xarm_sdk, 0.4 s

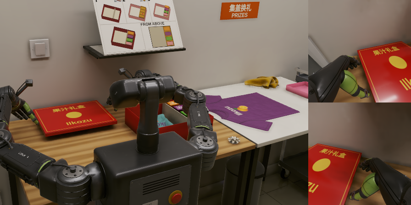R 696 -172 73, 0 53 -85, 100 -6 -4, 84, tips 15 -3 125, 21 97 126, 4 96 125, -13 97 122, -28 98 106. L 702 199 70, -1 -54 -84, -100 -3 3, 84, tips 15 3 124, 21 -97 125, 4 -96 125, -12 -97 121, -28 -97 106. Base. Camera -776 443 731, 80 -46 -37, -48 -87 4
right.set_servo_cartesian([696.2, -171.9, 73.2, -177.5, -31.7, 85.2])
right.set_gripper_position(747)
right.move_thumb(14.9, -2.9, 124.7)
right.move_index(21.1, 96.5, 125.5)
right.move_middle(4.0, 96.3, 125.1)
right.move_ring(-12.5, 96.8, 121.9)
right.move_little(-27.8, 97.7, 105.8)
left.set_servo_cartesian([702.2, 198.5, 69.7, 177.9, -32.4, -87.3])
left.set_gripper_position(746)
left.move_thumb(15.1, 2.9, 124.4)
left.move_index(20.9, -96.6, 125.3)
left.move_middle(4.0, -96.3, 125.0)
left.move_ring(-12.2, -96.8, 121.2)
left.move_little(-28.0, -96.8, 106.3)
base.move(0.0, 0.0, 0.0)

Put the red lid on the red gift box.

right.set_servo_cartesian([699.0, -172.1, 40.4, -177.6, -31.7, 85.2])
right.set_gripper_position(752)
right.move_thumb(14.5, -3.2, 124.4)
right.move_index(20.9, 96.7, 125.4)
right.move_middle(4.0, 95.9, 125.1)
right.move_ring(-12.6, 97.2, 121.9)
right.move_little(-27.8, 98.2, 105.9)
left.set_servo_cartesian([705.2, 198.6, 46.4, 177.9, -32.4, -87.3])
left.set_gripper_position(742)
left.move_thumb(15.0, 3.0, 124.3)
left.move_index(20.9, -96.7, 125.3)
left.move_middle(3.9, -96.5, 125.1)
left.move_ring(-12.2, -96.6, 121.2)
left.move_little(-28.0, -97.0, 106.2)
base.move(-0.2, -0.1, 0.0)
